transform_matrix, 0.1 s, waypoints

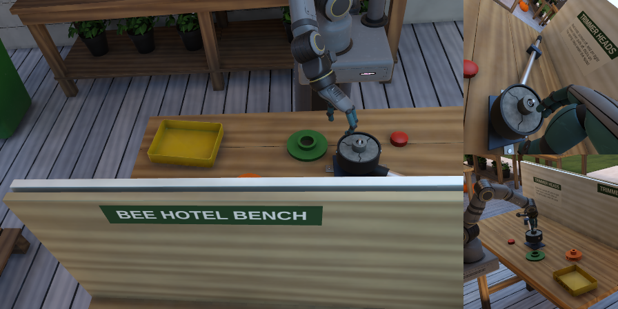R 482 -1 146, -1 0 -100, 73 68 -1, 48, tips 13 10 105, 18 70 105, 4 71 105. Base. Camera 1263 -109 918, -65 -16 -74, -9 99 -13
matrix: -0.683 0.730 -0.006 0.482 0.730 0.683 -0.004 -0.001 0.001 -0.007 -1.000 0.146; gripper: 0.048; thumb: 0.013 0.010 0.105; index: 0.018 0.070 0.105; middle: 0.004 0.071 0.105
base: 0.000 0.000 0.000

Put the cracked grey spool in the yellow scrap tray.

matrix: -0.682 0.731 -0.002 0.508 0.731 0.682 -0.001 0.042 0.001 -0.002 -1.000 0.136; gripper: 0.046; thumb: 0.013 0.009 0.105; index: 0.018 0.069 0.105; middle: 0.004 0.070 0.105
